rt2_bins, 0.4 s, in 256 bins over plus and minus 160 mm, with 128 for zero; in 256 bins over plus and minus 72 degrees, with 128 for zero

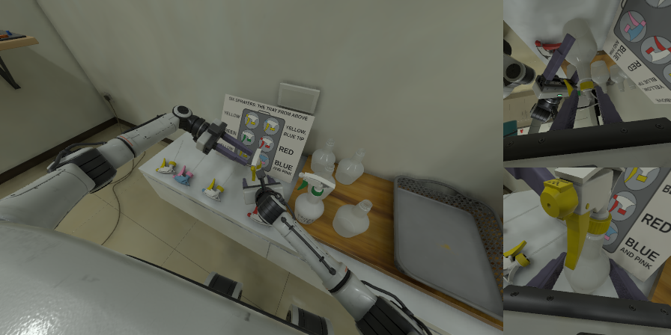R 553 143 444, 73 39 -56, 47 -88 0, 88. L 547 182 572, -1 -90 -44, 100 -4 6, 39. Base. Camera 145 26 996, 63 21 -74, 32 -95 0

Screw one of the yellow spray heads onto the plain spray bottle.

0 128 128 128 128 128 128 92 123 126 153 157 94 91 177 128 128 128
